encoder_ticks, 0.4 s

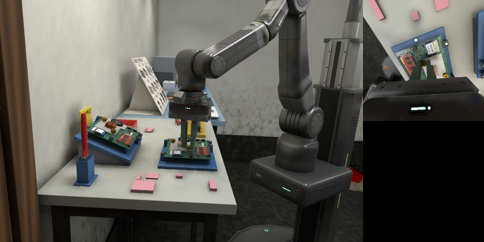R joints -6 31 85 0 65 -35, 545 -15 54, 0 0 -100, 65 -76 0, 14. Torso joints 301. Camera 988 629 309, -53 -82 -24, -84 53 4
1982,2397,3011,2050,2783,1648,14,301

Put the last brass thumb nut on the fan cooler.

1981,2397,3013,2049,2781,2241,0,301
